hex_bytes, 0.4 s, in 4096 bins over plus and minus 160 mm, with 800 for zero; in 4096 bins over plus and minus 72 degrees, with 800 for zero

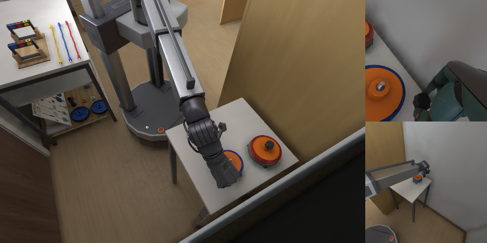R 154 661 191, -1 100 -1, 70 0 -71, 9, tips 15 24 122, 15 64 122, 7 32 70, -8 28 65, -17 31 57. Base. Camera 1528, 2 84 54, 100 -2 0

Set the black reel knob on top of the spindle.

8F67C576C800800631FFF800800800800800800800800800800800800800800800800800800
